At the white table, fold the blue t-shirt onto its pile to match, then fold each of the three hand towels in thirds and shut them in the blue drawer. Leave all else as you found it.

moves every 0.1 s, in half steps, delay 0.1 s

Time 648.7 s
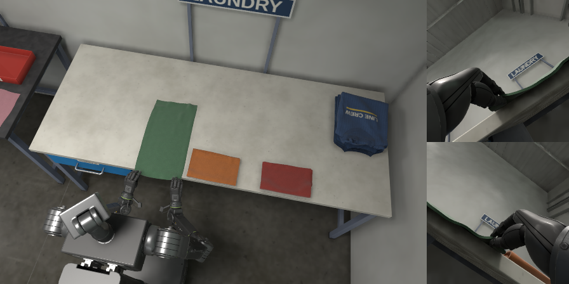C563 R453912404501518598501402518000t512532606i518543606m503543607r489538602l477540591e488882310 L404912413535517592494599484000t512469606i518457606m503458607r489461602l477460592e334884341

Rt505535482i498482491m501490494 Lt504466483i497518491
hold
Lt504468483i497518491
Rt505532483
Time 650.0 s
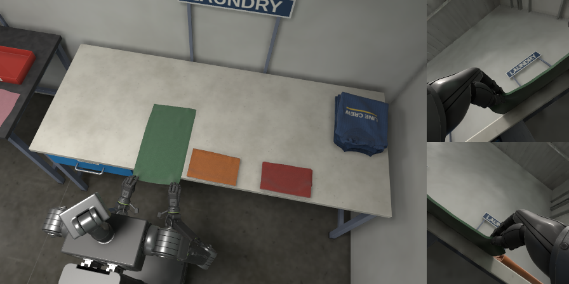C563 R451909395502524597500403524000t512535605i518543606m502542606r489538602l477540591e493881302 L402909404534524591491597478000t513466605i519458606m502459606r489461602l477460592e326882335

R487478450487500500500 L487480450488500506500
R488478449487498500500 L488478449488500506500
R487478450487500500500 L487478450486500505500
R487478450487500500500 L488478449488500503500
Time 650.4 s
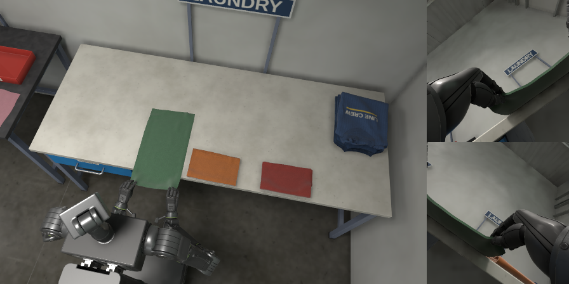C563 R449906388502531595501405531000t512536605i518543606m502542606r489538602l477540591e496878295 L400906397533531589489595471000t513466605i519458606m502459606r489461602l477460592e320880330

R487478450487500500500 L487478450488502503500
R487478450487500500500 L487478450489500504500
R489476452487500500500 L487476453489500504500
R489472454487500500500 L489474454489500504500
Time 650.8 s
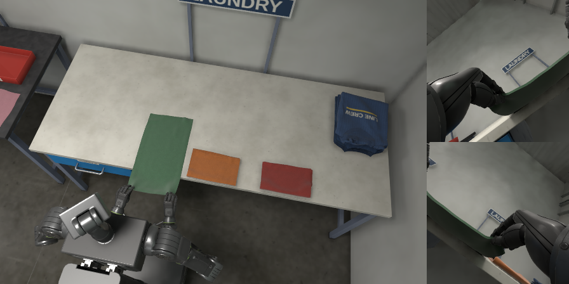C563 R446903379502539592501408539000t512536605i518543606m502542606r489538602l477540591e500875287 L398903388533539586486592463000t513466605i519458606m502459606r489461602l477460592e313876323

R489472457487500500500 L491472456489500504500
R488472459489500502500 L491470458489500504500
R493480470492500501500 L493478470
R496486482
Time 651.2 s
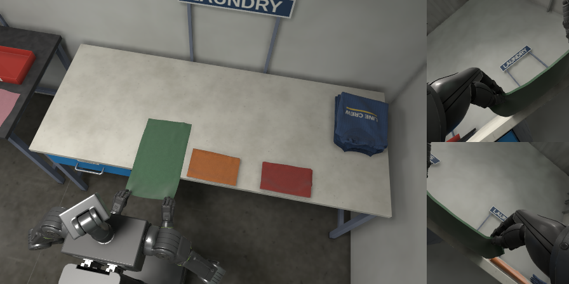C563 R445899372502545589501411545000t512536605i518543606m502542606r489538602l477540591e501872283 L397899381532545584484589458000t513466605i519458606m502459606r489461602l477460592e310874320

L498496493497500500500
hold
hold
hold
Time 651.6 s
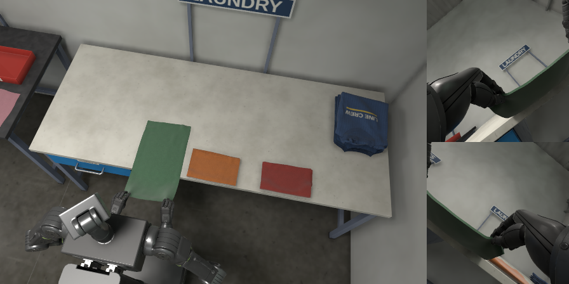C563 R445898370502547588501412547000t512536605i518543606m502542606r489538602l477540591e502871281 L396897379531547583483588456000t513466605i519458606m502459606r489461602l477460592e309873319

R502490511496500499500 L502488511496500502500
R504478525488500499500 L504478525489500504500
R505468536483500500500 L506468535485500506500
R506464539482500501500 L507464538482500507500
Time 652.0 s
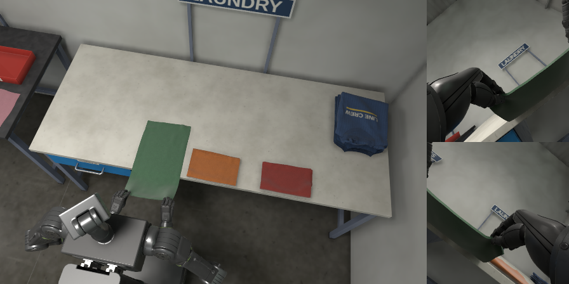C563 R445896372502550587501413550000t512536605i518543606m502542606r489538602l477540591e502871281 L397896381531550581482587453000t513466605i519458606m502459606r489461602l477460592e308872319

R506464539482500501500 L508462539482500507500
R507464538482498501500 L508462539482500507500
R507466540482500501500 L509466542482500507500
R508468543480500500500 L508468543482500507500
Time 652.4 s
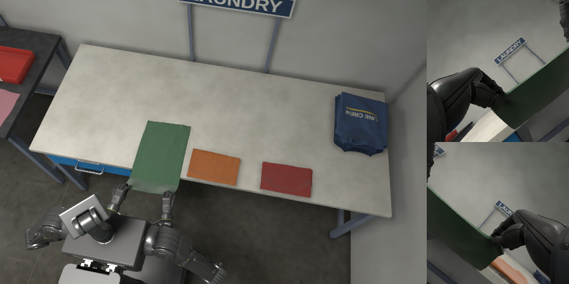C563 R446890379501560580501420560000t512536605i518543606m502542606r489538602l477540591e504871283 L398890388528560575479580444000t513466605i519458606m502459606r489461602l477460592e308872322

R508470546480500500500 L508472546482500507500
R508472546480500500500 L508472546482500507500
R508472546480498500500 L508472546482502507500
R508472546480500500500 L508472546482500507500
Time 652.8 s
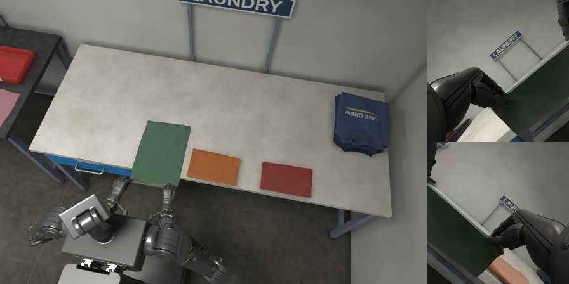C563 R447887386502567574501426567000t512536605i518543606m502542606r489538602l477540591e504872287 L399886395526567569476574437000t513465605i519458606m502459606r489461602l477460592e309873325

R508472546480500500500 L509472544481500508500
R508474546480500500500 L510474547481500508500
R509480549477498500500 L511480548478500509500
R509488552474498501500 L512488551476502509500
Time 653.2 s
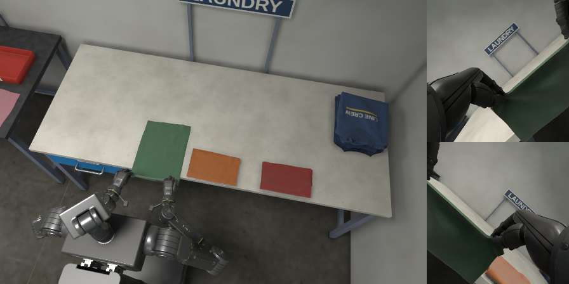C563 R449883393502575566501434575000t512536605i518543606m502542606r489538602l477540591e505873296 L400883402523575562473566430000t513465605i519458606m502459606r489461602l477460592e312874333

R508494553473500502500 L511494553476500509500
R509498554472500501500 L509498554474500511500
R509498554472500501500 L509498554474500511500
R509498554472500501500 L511498553473500510500
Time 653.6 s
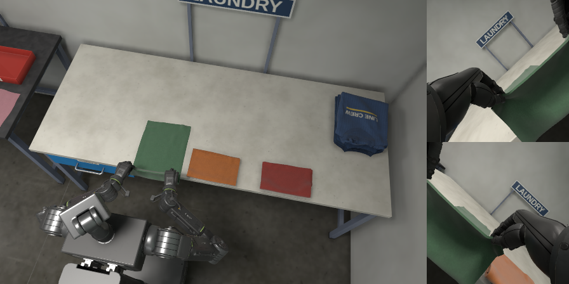C563 R450883403501585552502448585000t512536605i518543606m502542606r489538602l477540591e505873310 L402882412518585549470553421000t513465605i519458606m502459606r489461602l477460592e317874347

R511498553472500501500 L512498554473500510500
R511498553472500501500e500482577 L512498554473500510500
R509506552470498500500 L511506553472500511500
R509516552468498499500 L509516552470500513500e532480564
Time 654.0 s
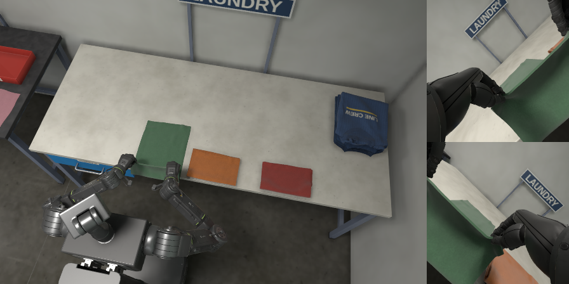C563 R451883410501592540502460592000t512536605i518543606m502542606r489538602l477540591e504872319 L404883419514592538468540414000t513465605i519458606m502460606r489461602l477460592e321873355

R509524552467500500500 L510524550469500512500
R507526550466500502500 L510526550469500512500
R510528550466500502500 L510528550469500512500
R509528549466500502500 L510528550469500512500
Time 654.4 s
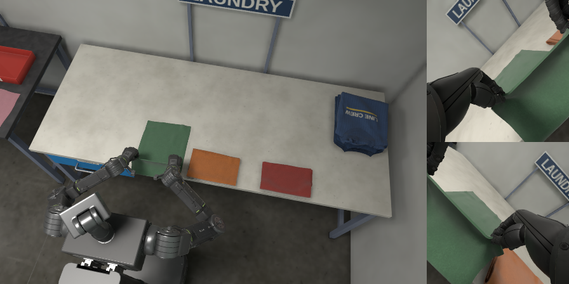C563 R453887419500597523502477597000t512536605i518543606m502542606r489538602l477540591e503869330 L405887427508597521466523409000t513465605i519458606m502460606r489461602l477460592e326870364

R509528549467500500500 L510528550468500513500
R509528549466500499500e480470570 L510528547468500513500e541470556
R507530545467500500500e486462569 L511530543469502512500e534460558
R507532540467500500500e493456567 L508534539472502511500e530456557
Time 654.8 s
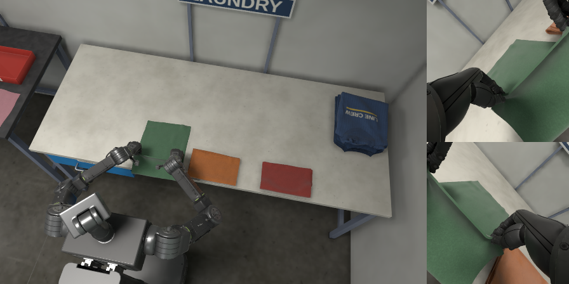C563 R454892426500600504502496600000t512536605i518543606m502542606r489538602l477540591e499866340 L406892435501600503465503407000t513465605i519458606m502460606r489461602l477460592e334867372

R506536535469500502500e491454563 L506534535472500511500e531454553
R508536533469500502500e487454560 L505536534472500511500e535454551
R506536532470500500500e480454560 L506536532472498511500e539454549
R508536533470500500500e473454560 L508536533472500511500e545454546
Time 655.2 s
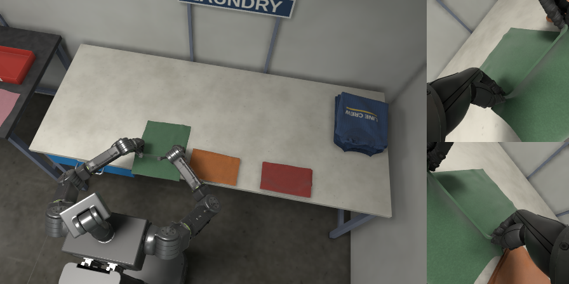C563 R455899432500599485501515599000t512536605i518542606m502542606r489538602l477540591e497859351 L407898440495599487464486408000t513465605i519458606m502460606r489461602l477460592e338860381

R508536533470500500500e465454561 L508536533472500511500e555454543
R506534532472500501500e459456559 L506534532474500511500e558456539
R504524521480500500500e468468543 L503524522481500508500e545468526
hold
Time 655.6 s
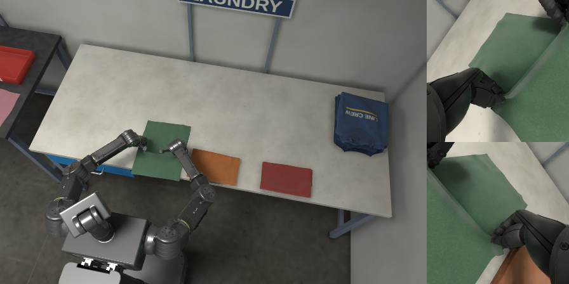C563 R456905437500595469501531595000t512537605i518542606m502542606r489538602l477540591e492852360 L408904445489595471466469411000t513465605i519458606m502460606r489461602l477460592e346853388

hold
R498498499500500500500
hold
hold
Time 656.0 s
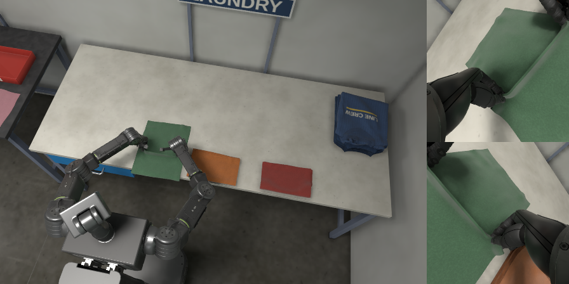C563 R456906437500594466501534594000t512537605i518542606m502542606r489538602l477540591e490850363 L408905446488594468466466412000t513465605i519458606m502460606r489461602l477460592e349851390

hold
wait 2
R501496496 L498496499
hold
hold
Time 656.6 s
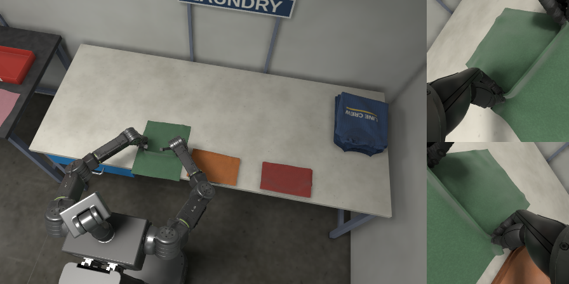C563 R456906438500594466501534594000t512537605i518542606m502542606r489538602l477540591e490850363 L408905446488594468466466412000t513465605i519458606m502460606r489461602l477460592e349851390

hold
R499500502t504530484i498483492 L500500503m502510495
R500500507t503523489i498487494m502493496r500502500l500501501 L502500507t503476489i497514494m502507496r500499500l500499500e511488508
R500498510t501506496i499499498m502501498r500508500l499507501e490488513 L504498508t501493496i499501498m501497498r500493500l499493500e512484511
R500494510t501499499i499501499m501501499r500506500l500505500 L504496508t499498499i499499499m500497499r500495500l501496500e509480512
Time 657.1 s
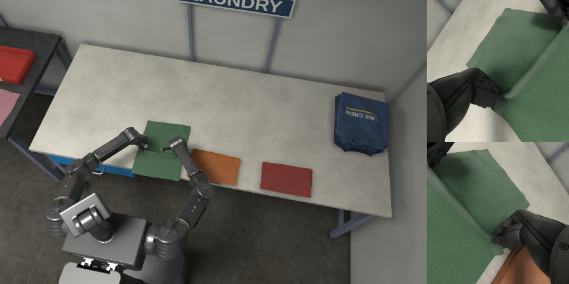C563 R456906438500594466501534594000t513536605i519543606m502543606r490539602l476541592e490850363 L409905447488594468466466412000t514465605i520458606m504459606r489461602l477459592e349850391

R501492508t500492500i499507500m501507500r500509500l500508500 L504492508t499506500i498493500m499492500r500493500l500490500
R501492508t500495500i499503500m501503500r500504500l501504500 L503492510t499505500i498497499m500495500r500496500l500496500
R500492510t501490500i500508500m501508500r500508500l500507500 L503490510t499510500i498493499m500490500r500492500l500494500
R500490510t500497500i500503500m500503500r500503500l500504500 L504490511t499503500i499498500m500496500r500497500l500498500
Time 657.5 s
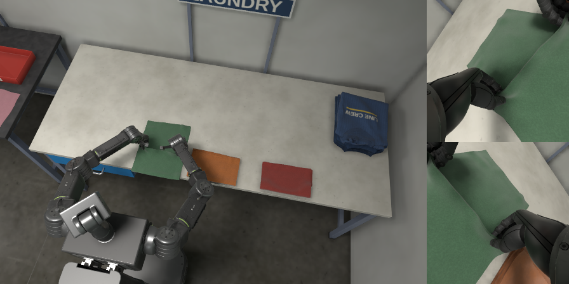C563 R456905440500594466501534594005t512531604i517548605m503548605r489547602l477548592e489848365 L409905449488594468466466412004t513469605i518452605m503453605r489454602l477451592e350848392

R500488513t500494500i500507500m500506500r500507500l500508500 L504488511t500506500i500494500m500494500r500493500l500494500
R500486513t500498500i500502500m500502500r500503500l500504500 L506486512t500503500i501497500m500498500r500496500l500495500
R502484514t500493500i500507500m500507500r500508500l501508500 L505484514t500508500i501492500m500493500r500491500l500491500
R502480517t500498500i500502500m500502500r500503500l500503500 L504480515t500502500i500498500m500498500r500497500l500497500
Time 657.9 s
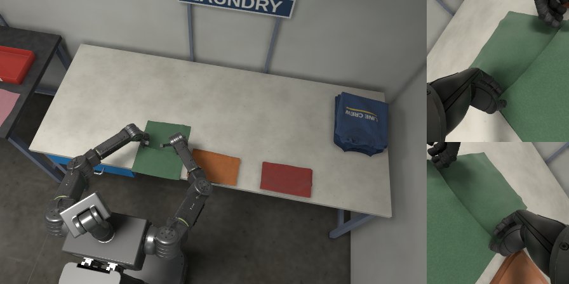C563 R456903442500594466501534594017t512525604i517554605m504554605r489554602l477556592e488847366 L410903451488594468466466412016t512475604i517446605m503446605r489447602l477445592e352847393

R502476517t500493500i500506500m500507500r500507500l500507500 L504476518t500506500i500494500m500494500r500493500l500493500
R502472517t500489500i500510500m500510500r500510500l500510500 L504472515t500510500i500490500m500490500r500490500l500490500
R500478510t500487500i500513500m500513500r500511500l501510500 L503478510t500513500i500487500m500487500r500488500l501489500
Ri500509500r500509500 Lr500491500
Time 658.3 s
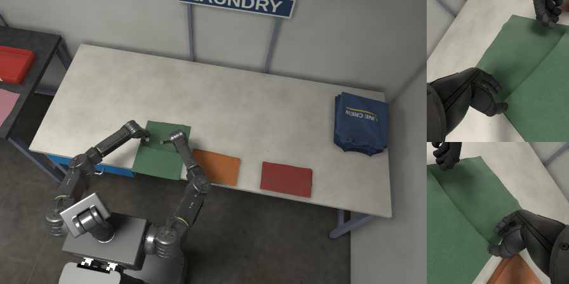C563 R457900445500594466501534594032t512517604i517562605m504562605r489562602l477564592e486845368 L411900454487594468466466412031t512482604i518438605m503439605r489438602l477436592e355844394

Rl500504500 Ll500495500
Rr500502500
hold
hold
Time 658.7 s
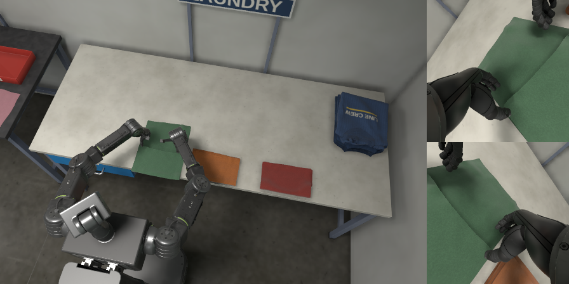C563 R457899446500594466501534594050t512508604i517570605m504571605r489571602l477572592e485844369 L411898455488594468466466412049t512491604i518429605m503429605r489429602l477427592e355844394

R500490477513500500500t500498500i500502500m500502500r500502500l500502500 L493488480514498495500t500502500i500498500m500498500r500498500l500499500e457502498
R496480455526500499500l500503499 L488478459524498491500e416504492
R493472435536500499500t500497500i500503500m500503500r500503500l500503499 L481472438534500485500t500504500i500497500m500497500r500497500l500498499e389512482
R491468426540500500500 L479470427536502485500e390514473
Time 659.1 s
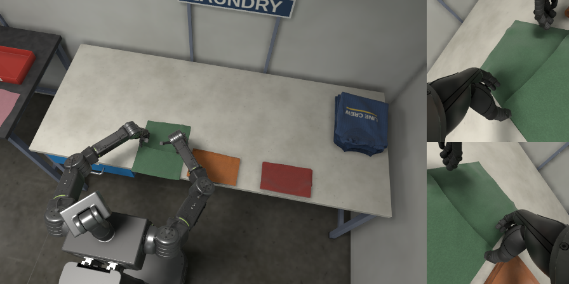C563 R457897443500596474502526596053t512507604i518572605m504572605r489573602l477574592e490845366 L410897452490597476466474409052t512493604i518428605m503428605r489427602l477426592e350844394

R491468426540500500500t500497500i500503500m500503500r500503500l500504499 L479470424536502485500t500504500i500497500m500497500r500497500l500497499
R491472426542500501500 L481472426536500485500t500502500
R487482423542500501500t500497500i500503500m500503500r500503500l499505498 L482482424538500483500t500503500i500497500m500497500r500497500l500495498
R485490419543500499500t500497500 L480492420538500483500l500497499
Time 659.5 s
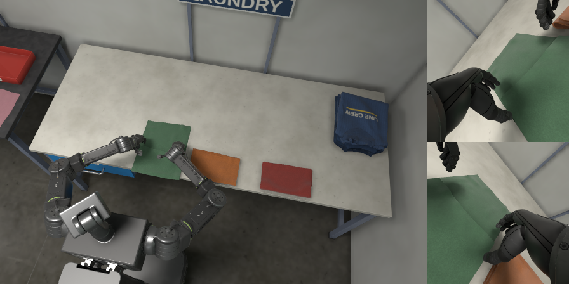C563 R455892431501600500502500600060t512503604i518576606m504576605r489576602l477577591e506851351 L407892440499600500465499406060t512497605i518424605m503424605r489424602l477423591e329847387

R483498415543500499500t500497500i500503500m500503500r500503500l500503499 L481498416540500483500t500503500i500497500m500497500r500497500l500497499
R483502412543500499500t500497500l500504499 L482502414540500483500l499496499
R482504414543500499500t500497500i500503500m500503500r500503500l500504498e531530418 L483504415540500483500t500503500i500497500m500497500r500497500l500497499
R483504415543500499500t500497500l500503499 L483504415540502483500l500497499e450532440
